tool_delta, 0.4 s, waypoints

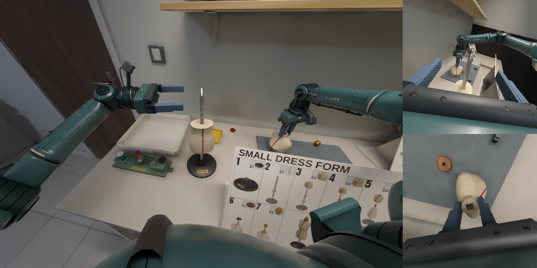R 403 426 489, 1 100 0, -95 1 -30, 32. L -67 187 389, 100 1 8, 8 1 -100, 110. Base. Head -16 41. Camera 548, 0 66 75, 100 0 0

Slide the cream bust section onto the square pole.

R522487405500499454468 L500500500 B500500500
